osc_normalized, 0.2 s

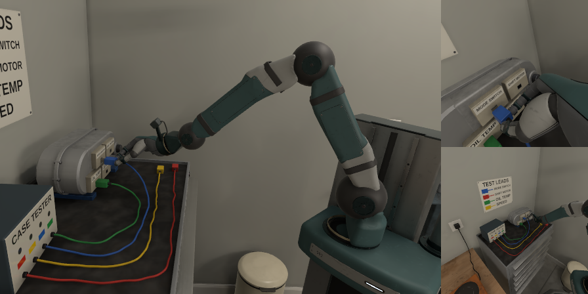R 416 -558 95, 80 -27 -54, -33 -94 -2, 6, tips 15 31 124, 15 61 125, 7 43 68. Base. Camera 785 216 448, -67 -66 -33, -72 69 9

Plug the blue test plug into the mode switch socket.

[0.007, -0.030, 0.008, 0.007, 0.003, 0.004, 1.00, 0.000, 0.000, 0.000, 0.000, 0.000, 0.000, 0.000, 0.000, 0.000, 0.000, 0.000, 0.000]
